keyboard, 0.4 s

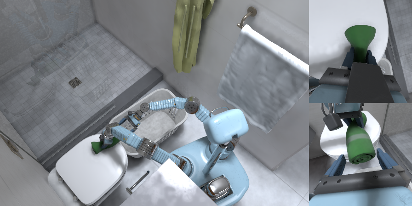R -210 1740 764, -72 45 -53, -60 0 80, 94. L -346 1741 659, -42 90 -11, -26 -1 97, 38. Camera 2301, 0 87 49, 100 0 0

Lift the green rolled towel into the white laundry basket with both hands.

R> a22 f12 s14 L> x5
